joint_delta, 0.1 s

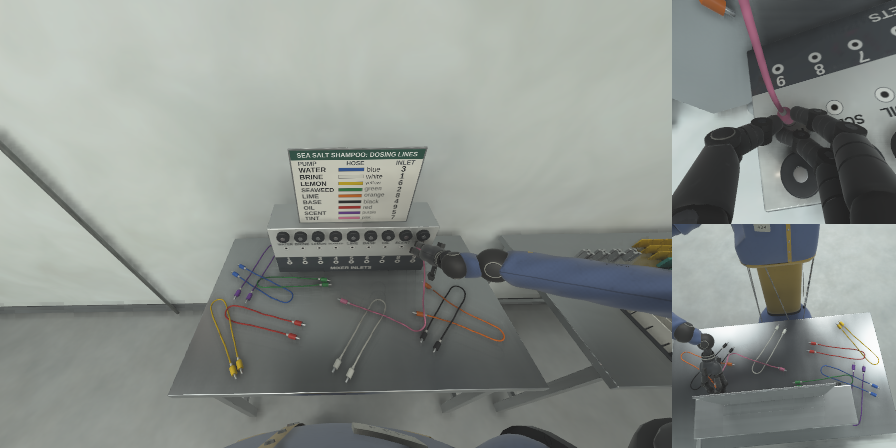R joints 62 71 -96 125 -10 -55 30, 732 -370 1042, 77 -3 -63, 24 94 25, 0, tips 0 -13 176, 15 17 177, -15 -1 174. Torso joints 927. Base. Camera 137 -10 1748, 73 -1 -68, -1 -100 -1

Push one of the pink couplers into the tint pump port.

R502495504492493503505500t500519491i500478491m500492496 B500500500
